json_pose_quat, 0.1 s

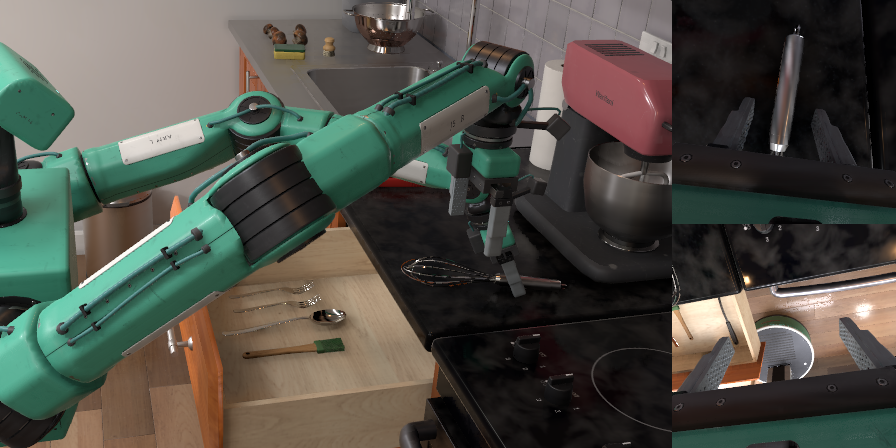R 671 -174 1138, 0 0 -100, 0 -100 0, 110. L 864 30 919, 43 -12 -90, -27 -96 0, 60. Camera 190 -1116 1649, 26 86 -45, 96 -26 6
{"right": {"position": [0.671, -0.174, 1.138], "rotation": [0.000, 1.000, 0.000, -0.001], "gripper": 0.110}, "left": {"position": [0.864, 0.030, 0.919], "rotation": [0.032, 0.965, -0.131, 0.226], "gripper": 0.060}}

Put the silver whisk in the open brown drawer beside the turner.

{"right": {"rotation": [0.000, 1.000, 0.000, 0.000]}, "left": {"position": [0.864, 0.030, 0.920], "gripper": 0.020}}
